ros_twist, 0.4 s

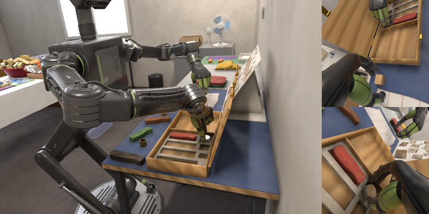R 500 -77 43, 22 13 -97, -23 97 7, 36, tips 15 21 124, 24 72 125, 6 73 126, -10 41 60, -22 41 54. L 428 217 101, 2 1 -100, -64 77 0, 45, tips 15 -17 124, 24 -77 125, 6 -77 125, -10 -40 66, -21 -39 60. Base. Camera 634 -781 446, -35 86 -37, 93 35 -9

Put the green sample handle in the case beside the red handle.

right_twist: {linear: {x: -0.181, y: 0.000, z: 0.053}, angular: {x: -0.07, y: 0.17, z: 0.70}}
right_gripper: {position: 0.050}
right_thumb: {thumb_x: 0.001, thumb_y: -0.018, thumb_z: 0.000}
right_index: {index_x: 0.000, index_y: 0.019, index_z: 0.000}
right_middle: {middle_x: 0.000, middle_y: 0.016, middle_z: 0.000}
right_ring: {ring_x: 0.000, ring_y: -0.003, ring_z: 0.006}
right_little: {little_x: 0.002, little_y: -0.004, little_z: 0.007}
left_twist: {linear: {x: 0.000, y: -0.001, z: 0.002}, angular: {x: 0.00, y: 0.00, z: 0.00}}
left_gripper: {position: 0.045}
left_thumb: {thumb_x: 0.000, thumb_y: 0.000, thumb_z: 0.000}
left_index: {index_x: 0.000, index_y: 0.000, index_z: 0.000}
left_middle: {middle_x: 0.000, middle_y: 0.000, middle_z: 0.000}
left_ring: {ring_x: 0.000, ring_y: 0.000, ring_z: 0.000}
left_little: {little_x: 0.000, little_y: 0.000, little_z: 0.000}
cmd_vel: {linear: {x: 0.000, y: 0.000}, angular: {z: 0.000}}
